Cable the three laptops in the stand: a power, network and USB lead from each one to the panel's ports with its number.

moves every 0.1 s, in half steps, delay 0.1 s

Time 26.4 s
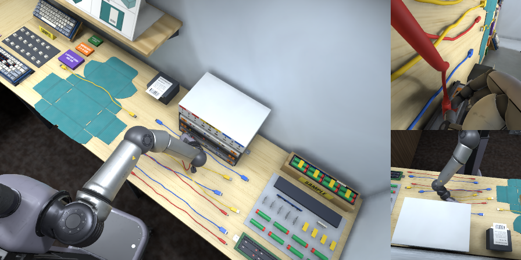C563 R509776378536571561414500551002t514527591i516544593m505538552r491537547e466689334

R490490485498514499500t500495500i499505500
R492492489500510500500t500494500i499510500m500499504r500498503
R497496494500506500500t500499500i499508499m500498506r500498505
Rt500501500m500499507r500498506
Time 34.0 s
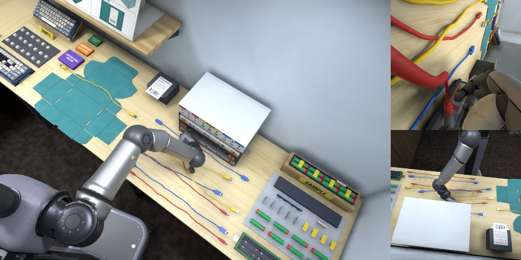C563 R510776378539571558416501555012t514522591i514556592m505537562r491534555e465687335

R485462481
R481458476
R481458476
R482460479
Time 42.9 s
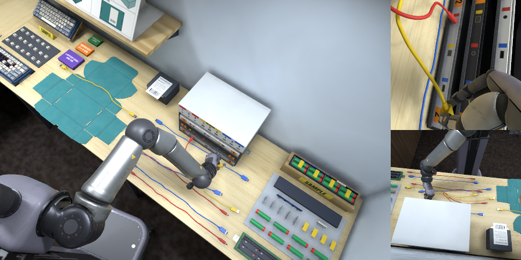C563 R537764342556583508486501599003t513528604i514550606m506538553r491535548e471672331

R465490522500454500500
R464492524499452502500
R462496525499452502500t502509498r500501499
R462498525500454500500
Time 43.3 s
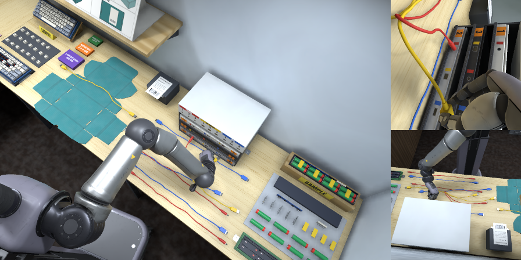C563 R532762346552583520463501593003t513528604i514550606m506538553r491535548e471672331

R462502527500454500500
R462506527500454500500
R462508527500454500500e497526505
R462512527500454500500e497530505
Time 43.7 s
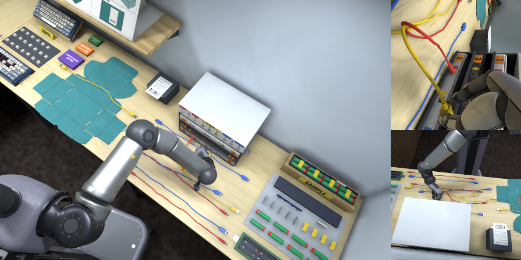C563 R525763352544583535437501577004t513527604i514550606m506538553r491536547e471674332

R468510526502460501500
R472510521500466500500
R479508514500476500500
hold
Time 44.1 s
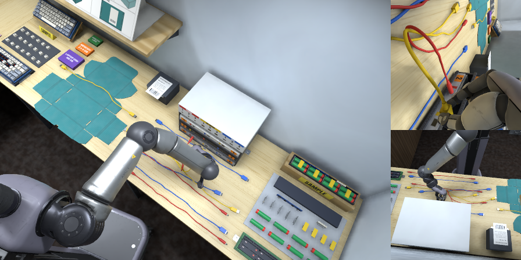C563 R520765356535583543422501563004t513527604i514550606m506538553r491536547e470678332

hold
R497498501
hold
hold
R502522505
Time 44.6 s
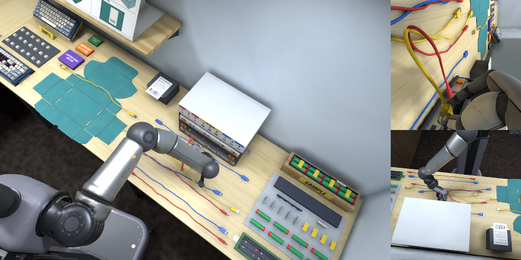C563 R519766357533583545418501558004t513527604i514550606m506538553r491536547e470679332

R505544512
R507554515
R509546516
R509530516
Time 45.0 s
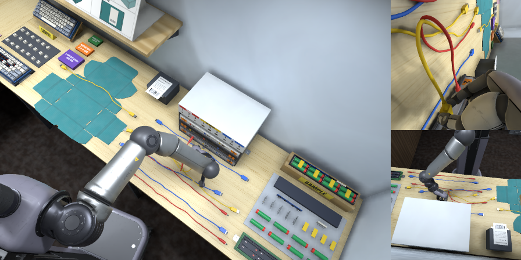C563 R520772359533583545418501558004t513527604i514550606m506538553r491536547e472684332

R507514515
R505504512t503510497
hold
R499498502
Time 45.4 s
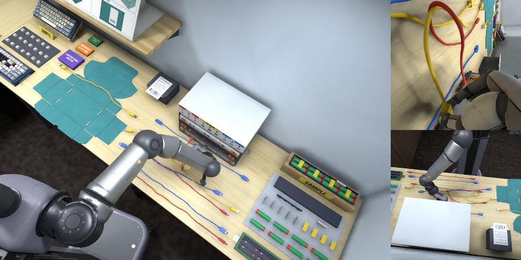C563 R521775361533583545418501558004t514527604i514550606m506538553r491536547e473688330

hold
hold
R500494500
R502492501
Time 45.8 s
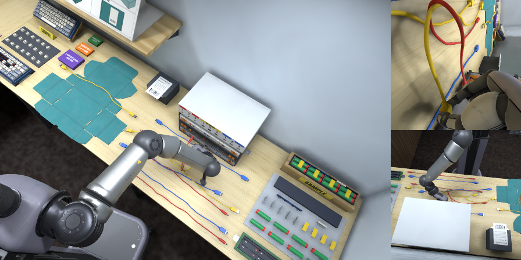C563 R521775362533583545418501558004t515527604i514550606m506538553r491536547e473688330

R503492504
R503494506t500510497
R503496506
R503498504
